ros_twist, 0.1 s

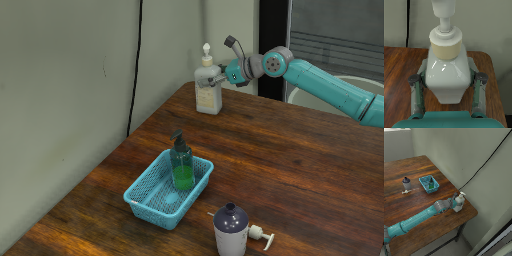R 1145 -11 869, 92 11 -37, 12 -99 0, 58. Camera 539 1030 1576, 44 -67 -60, -86 -50 -7

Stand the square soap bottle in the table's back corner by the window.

twist: {linear: {x: 0.001, y: 0.002, z: -0.004}, angular: {x: 0.00, y: 0.00, z: 0.00}}
gripper: {position: 0.049}
